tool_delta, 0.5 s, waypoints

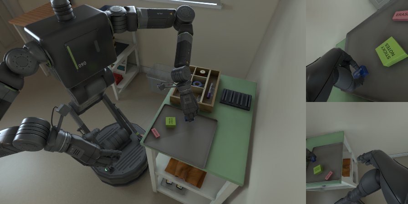R -185 535 304, 34 70 62, 70 26 -67, 96, tips 15 -12 123, 21 106 124, 4 106 125, -13 107 122, -28 104 102. L 144 721 540, 26 97 2, -7 0 100, 9, tips 15 -30 124, 15 -65 125, 7 -43 68, -10 -40 60, -21 -40 55. Base. Camera 1565, -4 74 67, 100 5 0

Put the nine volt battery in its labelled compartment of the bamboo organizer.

R500500500500500500500 L490499464500500500491t501488496i502512497m500500496r500499497l500499498 B500500500
